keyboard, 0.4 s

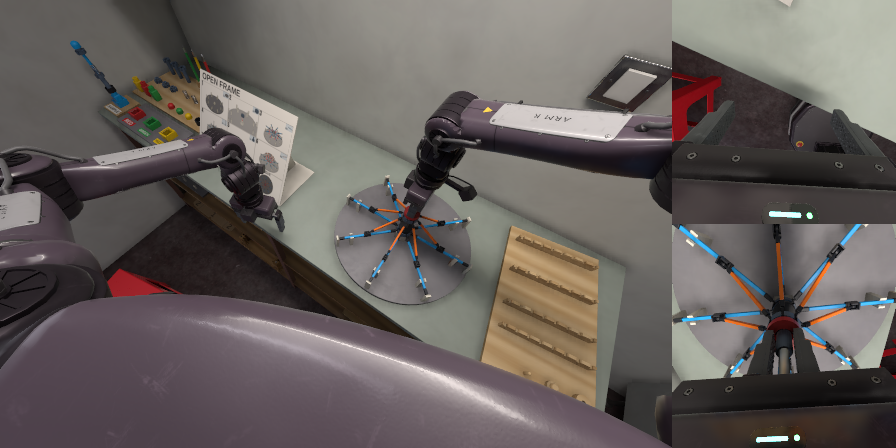R 208 560 373, 0 100 0, -59 0 -81, 21. L -219 654 387, 0 100 0, 96 0 -26, 110. Base. Camera 1482, 0 86 51, 100 0 0

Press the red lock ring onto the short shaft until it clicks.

R> a1 f16 s1 L> r1 s1
